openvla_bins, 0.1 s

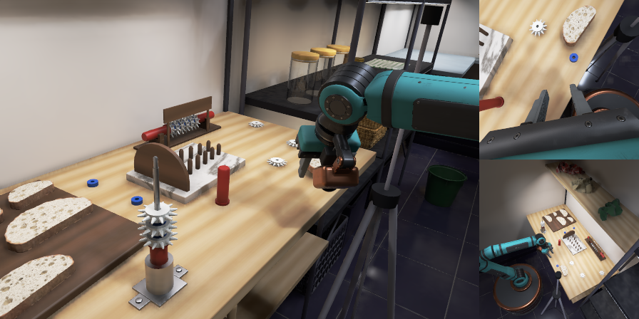R 159 25 796, -11 60 79, 99 2 12, 42. Base. Camera 430, 6 -91 -42

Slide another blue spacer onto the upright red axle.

135 126 144 128 129 128 96 128 128 128
